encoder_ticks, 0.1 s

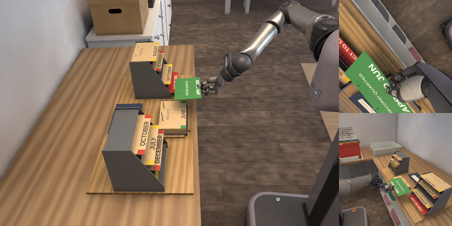R joints 86 81 62 127 18 42 77, 486 -245 870, 99 9 -12, -12 -2 -99, 0, tips 13 35 104, 20 45 105, 3 44 105, -9 36 47. Torso joints 766. Base. Camera 433 758 1561, 15 -76 -64, -99 -14 -6
3028,2971,2751,3494,2256,2523,2926,0,13,35,104,20,45,105,3,44,105,-9,36,47,766,0,0,2048

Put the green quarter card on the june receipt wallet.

2946,2851,2794,3535,2169,2658,3056,0,14,56,94,17,35,100,4,35,100,-9,37,47,766,0,0,2048
